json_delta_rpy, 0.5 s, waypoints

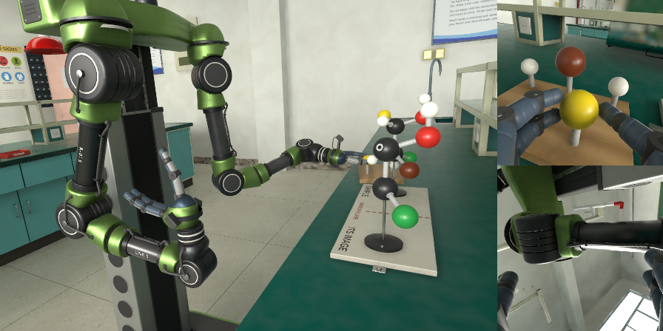R 154 -217 1023, -68 -3 73, -73 -3 -68, 126, tips 0 -75 146, 12 74 147, -12 74 147. L 561 509 904, 90 40 -17, 41 -91 0, 36, tips 0 27 145, 12 -26 147, -12 -26 147. Base. Camera 660 -743 1197, -42 88 -23, 91 42 -7

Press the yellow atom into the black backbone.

{"right": {"position": {"x": 0.2, "y": 0.2, "z": 0.0}}, "left": {"position": {"x": 0.1, "y": -0.2, "z": 11.2}, "grip": 0.13, "thumb": {"thumb_x": 0.0, "thumb_y": -26.8, "thumb_z": -11.0}, "index": {"index_x": 0.0, "index_y": 20.9, "index_z": -6.9}, "middle": {"middle_x": 0.0, "middle_y": 20.7, "middle_z": -6.9}}, "base": {"forward": -0.1, "left": 0.1, "turn_left": 0.0}}
